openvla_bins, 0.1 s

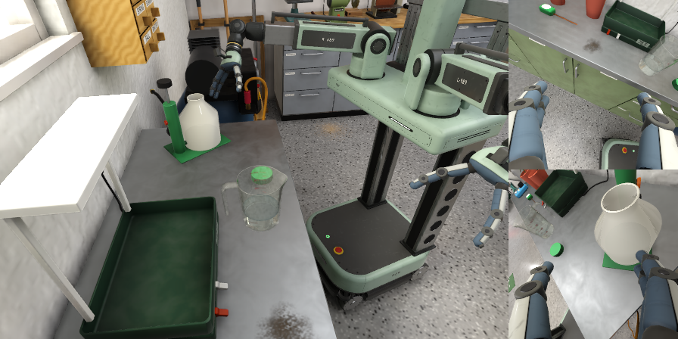R -104 -292 1113, -17 98 -14, -73 -3 68, 122, tips 0 -69 148, 12 70 148, -12 70 148. L 373 77 582, -67 70 25, -44 -64 63, 126, tips 0 75 145, 12 -74 147, -12 -74 147. Camera 1537, -4 -79 -62

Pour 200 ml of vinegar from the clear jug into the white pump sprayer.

135 135 119 125 122 128 214 128 135 130 128 122 129 128 122 129 128 128 128 128 128 128 255 128 128 128 128 128 128 128 128 128
